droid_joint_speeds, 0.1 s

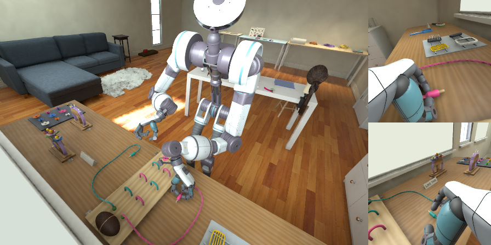R joints 17 37 -37 140 -21 -95 119, 500 -168 117, 54 30 -79, 48 -88 -1, 23, tips 24 28 133, 25 89 135, 9 54 93. L joints 27 5 -25 106 -37 -111 117, 609 177 -2, 38 6 -93, 15 -99 0, 3, tips 25 -39 132, 27 -71 135, 8 -54 89. Torso joints 501. Base. Camera 1014 422 813, -69 -43 -59, -57 82 5

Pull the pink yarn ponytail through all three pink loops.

[-0.01, 0.00, 0.00, 0.00, -0.01, 0.00, 0.01, 0.80, 0.000, 0.000, 0.000, 0.000, 0.000, 0.000, 0.000, 0.000, 0.000, 0.03, 0.11, -0.04, 0.20, 0.11, -0.03, -0.20, 1.00, 0.000, 0.000, 0.000, 0.000, 0.000, 0.000, 0.000, 0.003, -0.012, 0.002, 0.000, 0.000, 0.00]
